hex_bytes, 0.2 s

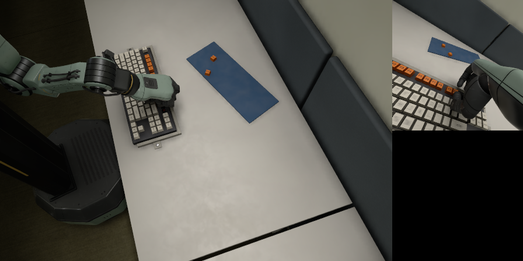R -154 783 498, -3 99 10, 98 1 20, 6, tips 22 38 129, 24 75 131, 8 52 88, -13 48 79. Camera 1620, -5 90 44, 100 5 0

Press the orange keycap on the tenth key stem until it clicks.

81286A8027F86F87E2F20800800800800800800800800800800800800
